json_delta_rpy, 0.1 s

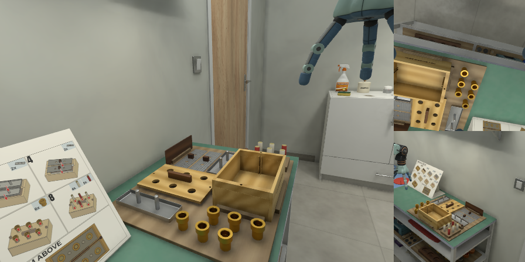R 307 153 364, 0 0 -100, 0 100 0, 142, tips 0 -82 147, 71 41 147, -71 41 147. Base. Camera 231 615 399, 68 -66 -30, -71 -71 -5

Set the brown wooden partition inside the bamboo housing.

{"base": {"forward": 18.1, "left": -8.4, "turn_left": 0.0}}
